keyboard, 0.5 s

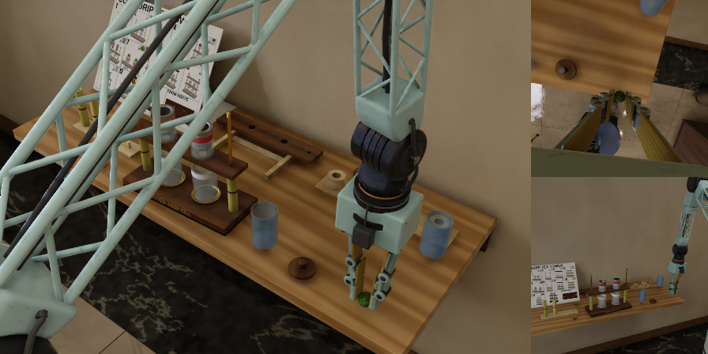R 186 869 738, 1 100 1, 82 0 -57, 27. Base. Camera 957, 0 63 78, 100 0 0

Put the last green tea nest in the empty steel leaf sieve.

> a75 r78 w46 x5
